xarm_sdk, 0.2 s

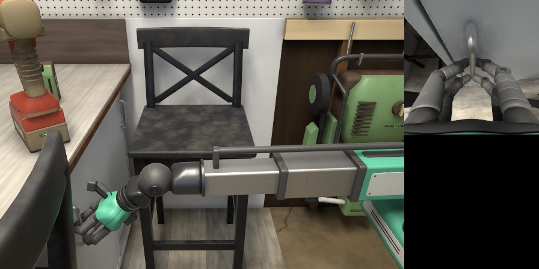R 18 950 549, 4 76 -64, 100 -5 0, 1, tips 18 -9 147, 18 8 147, -18 8 147, -18 -8 147. Camera -574 664 1137, 88 0 -48, 0 -100 0
arm.set_servo_cartesian([17.7, 949.5, 549.1, -179.9, -49.9, 86.9])
arm.set_gripper_position(8)
arm.move_thumb(18.4, -8.9, 146.6)
arm.move_index(18.4, 8.3, 147.1)
arm.move_middle(-18.4, 8.2, 147.0)
arm.move_ring(-18.4, -8.5, 147.0)

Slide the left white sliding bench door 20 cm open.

arm.set_servo_cartesian([18.2, 949.5, 549.0, -179.9, -50.0, 86.9])
arm.set_gripper_position(0)
arm.move_thumb(18.4, -5.5, 146.6)
arm.move_index(18.4, 3.4, 146.1)
arm.move_middle(-18.4, 3.4, 146.1)
arm.move_ring(-18.4, -3.5, 146.0)
